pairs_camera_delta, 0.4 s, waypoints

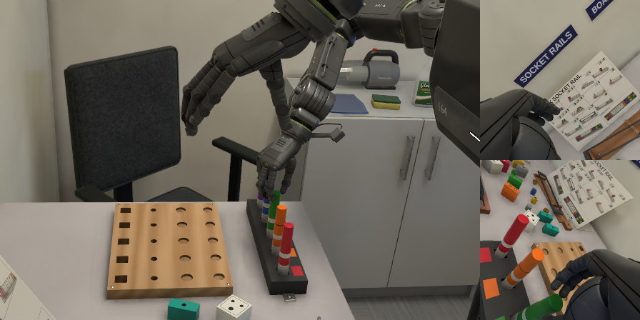R 74 66 1216, -7 90 44, -74 25 -63, 28, tips 12 19 104, 20 60 105, 5 60 106, -8 33 55, -18 32 50. L -1 -41 622, -7 90 43, 99 1 15, 81, tips 13 10 103, 18 -89 104, 3 -90 105, -11 -90 102, -24 -88 86. Base. Camera 720, 7 -90 -43

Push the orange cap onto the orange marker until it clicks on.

R: position x=+8 y=-4 z=-55 grip=-1 thumb thumb_x=+0 thumb_y=+0 thumb_z=+0 index index_x=+0 index_y=+0 index_z=+0 middle middle_x=+0 middle_y=+0 middle_z=+0 ring ring_x=+0 ring_y=+0 ring_z=+0 little little_x=+0 little_y=+0 little_z=-1 | L: position x=+0 y=+0 z=+0 rotation rx=+0.1 ry=+0.0 rz=+0.0 | base forward=+0 left=+0 turn_left=+0.0
